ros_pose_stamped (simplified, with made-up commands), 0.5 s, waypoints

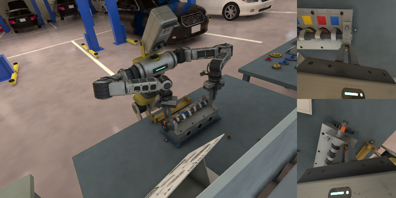R 352 -146 154, 0 0 -100, -78 -63 0, 12. L 406 156 154, 0 0 -100, 20 98 0, 12. Base. Camera 911 -536 758, -73 38 -57, 54 83 -14
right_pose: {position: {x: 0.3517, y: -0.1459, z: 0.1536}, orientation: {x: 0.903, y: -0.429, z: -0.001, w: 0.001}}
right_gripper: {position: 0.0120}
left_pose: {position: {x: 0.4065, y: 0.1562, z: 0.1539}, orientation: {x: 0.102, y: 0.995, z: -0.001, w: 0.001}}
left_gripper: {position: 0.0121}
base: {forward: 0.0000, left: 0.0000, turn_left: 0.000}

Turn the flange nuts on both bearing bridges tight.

right_pose: {position: {x: 0.3518, y: -0.1459, z: 0.1536}, orientation: {x: 0.903, y: -0.430, z: -0.001, w: 0.001}}
right_gripper: {position: 0.0000}
left_pose: {position: {x: 0.4067, y: 0.1561, z: 0.1539}, orientation: {x: 0.172, y: 0.985, z: -0.001, w: 0.001}}
left_gripper: {position: 0.0000}
base: {forward: -0.0004, left: 0.0000, turn_left: 0.000}
